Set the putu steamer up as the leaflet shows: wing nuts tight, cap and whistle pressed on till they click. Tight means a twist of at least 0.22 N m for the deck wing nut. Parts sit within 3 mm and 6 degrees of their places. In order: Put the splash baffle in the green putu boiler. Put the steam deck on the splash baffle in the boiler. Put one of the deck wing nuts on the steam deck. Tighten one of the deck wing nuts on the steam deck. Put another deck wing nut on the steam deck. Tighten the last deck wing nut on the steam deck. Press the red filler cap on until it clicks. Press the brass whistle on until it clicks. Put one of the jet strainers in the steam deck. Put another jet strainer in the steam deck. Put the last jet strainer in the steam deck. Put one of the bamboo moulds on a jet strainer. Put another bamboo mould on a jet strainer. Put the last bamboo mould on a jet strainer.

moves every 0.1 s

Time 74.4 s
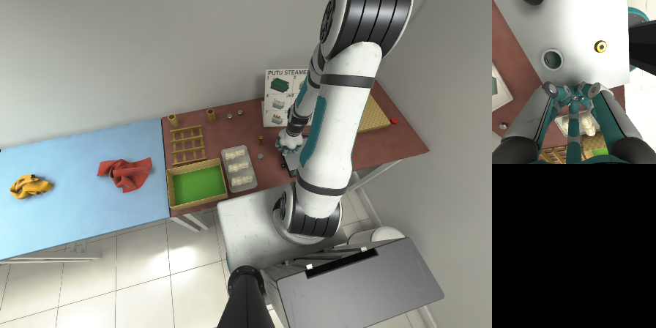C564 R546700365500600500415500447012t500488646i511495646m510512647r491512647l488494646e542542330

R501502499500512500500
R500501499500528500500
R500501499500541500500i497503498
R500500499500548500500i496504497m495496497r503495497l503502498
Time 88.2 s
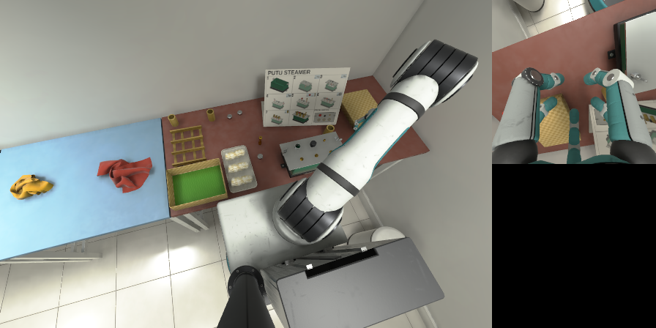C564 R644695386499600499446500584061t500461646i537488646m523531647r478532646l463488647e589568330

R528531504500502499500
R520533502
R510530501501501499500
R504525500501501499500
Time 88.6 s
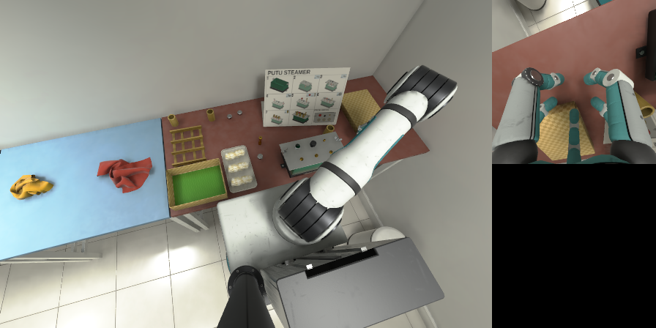C564 R653709388499600499447500585061t500461646i537488646m523531647r478532646l463488647e596583333

R501517499
R501510499
R500504499
hold
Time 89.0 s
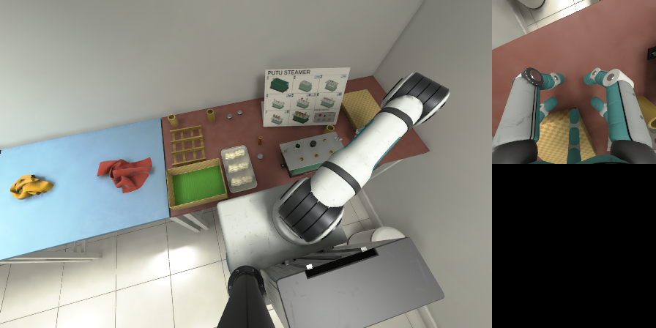C564 R654715388500600499448500585061t500461646i537488646m523531647r478532646l463488647e597587334

hold
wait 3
R498498499
hold
hold
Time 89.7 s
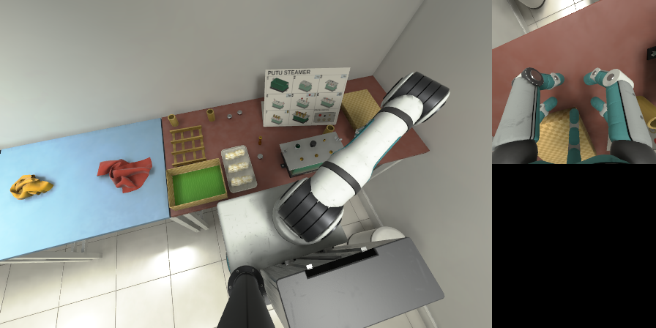C564 R654715388500600499448500585061t500461646i537488646m523531647r478532646l463488647e597587334

hold
B501497500
B504489500
B508478500
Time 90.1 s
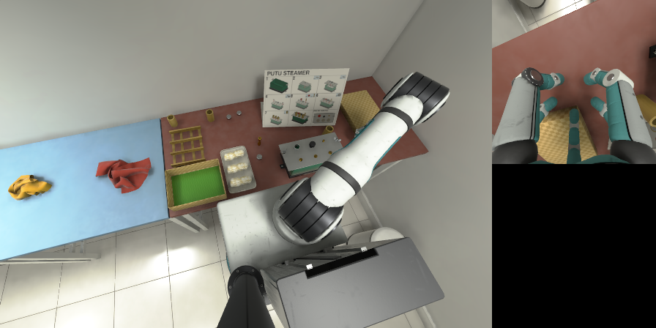C564 R654714389500600500448500585061t500461646i537488646m523531647r478532646l463488647e597587334

B512466500
B515456500
B518448500
B520443500
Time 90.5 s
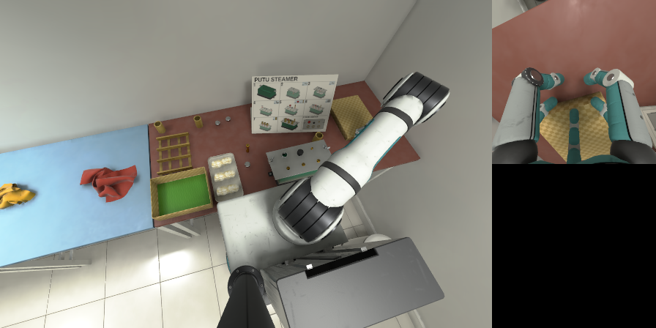C564 R654714388500600500448500585061t500461646i537488646m523531647r478532646l463488647e595587332

B521440500
B521440500
B520441500
B519445500
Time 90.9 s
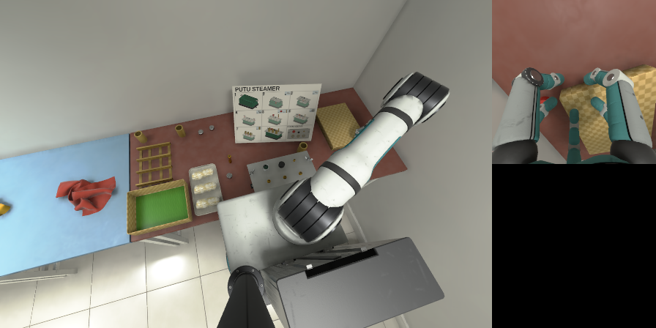C564 R654715388500600499448500585061t500461646i537488646m523531647r478532646l463488647e594587332

B517451500
B514460500
B510470500
B506482500
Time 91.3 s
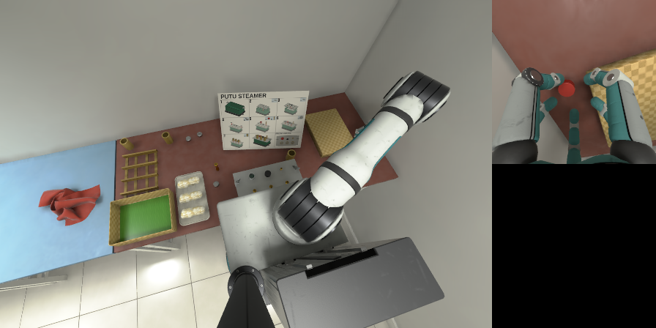C565 R653715388500600499448501585061t500461646i537488646m523531647r478532646l463488647e595586333

hold
hold
hold
hold
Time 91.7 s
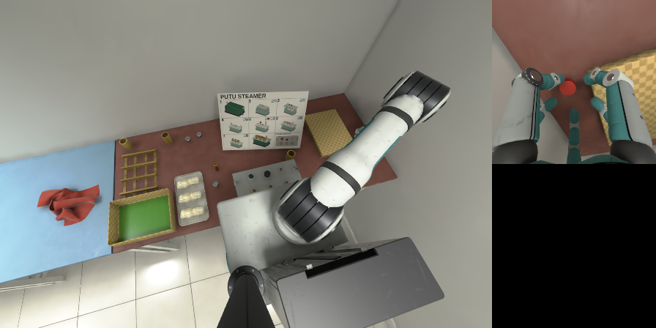C564 R654714388500600500448500585061t500461646i537488646m523531647r478532646l463488647e597586334

hold
hold
hold
hold
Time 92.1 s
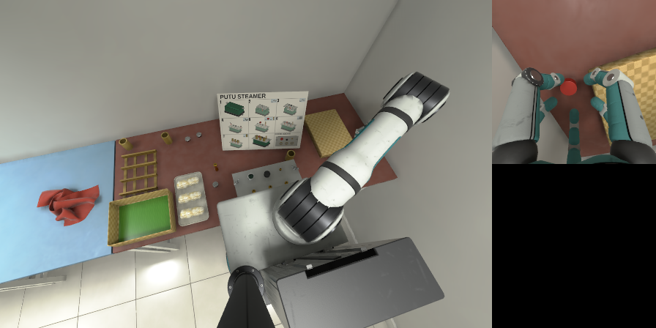C564 R654715388500600499448500585061t500461646i537488646m523531647r478532646l463488647e597587334

R504498504
R509499509
R510505510
R507510508
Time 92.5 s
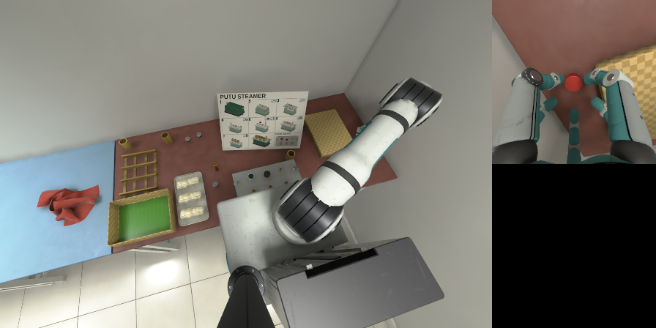C564 R657716392500600499448501585061t500461646i537488646m523531647r478532646l463488647e598592335

R503510504
R501507501
R500503499
hold
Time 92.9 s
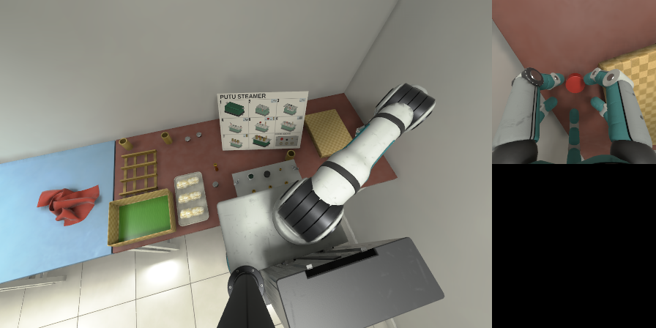C564 R658719393500600499448501585061t500461646i537488646m523531647r478532646l463488647e598596336

hold
hold
hold
R500508497501500500500t500503500i497501500m498498500r501498500l503501500
R500517494502500501500t500503499i496501499m497496499r502497499l505502499
